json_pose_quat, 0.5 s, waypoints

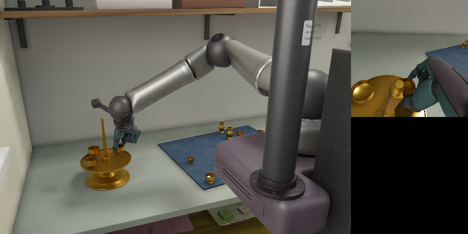R 593 324 101, 21 27 -94, 78 -63 0, 24, tips 16 20 125, 15 71 125, 6 45 62, -10 43 56, -22 42 51. Base. Camera -417 456 569, 89 -31 -34, -33 -94 -1
{"arm": {"position": [0.593, 0.324, 0.101], "rotation": [0.076, -0.888, -0.426, -0.157], "gripper": 0.024, "thumb": [0.016, 0.020, 0.125], "index": [0.015, 0.071, 0.125], "middle": [0.006, 0.045, 0.062], "ring": [-0.010, 0.043, 0.056], "little": [-0.022, 0.042, 0.051]}, "base": [0.000, 0.000, 0.000]}

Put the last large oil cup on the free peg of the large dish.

{"arm": {"position": [0.591, 0.313, 0.129], "gripper": 0.033, "thumb": [0.016, 0.013, 0.125], "index": [0.015, 0.080, 0.125], "middle": [0.006, 0.044, 0.072], "ring": [-0.010, 0.041, 0.061], "little": [-0.021, 0.039, 0.057]}}
